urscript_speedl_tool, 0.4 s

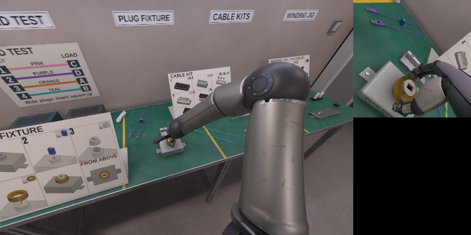R -28 497 417, -1 100 -1, -22 0 98, 52, tips 13 7 105, 20 71 106, 5 71 105, -8 34 56. Base. Camera 1356, 0 64 77, 100 0 0

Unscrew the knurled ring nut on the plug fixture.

speedl(in_tool([0.000, 0.000, 0.000, 0.00, -0.01, 2.05]), a=5)
rq_move(91)
set_thumb([0.000, 0.000, 0.000])
set_index([0.000, 0.000, 0.000])
set_middle([0.000, 0.000, 0.000])
set_ring([0.000, 0.000, 0.000])
set_base([0.000, 0.000, 0.000])
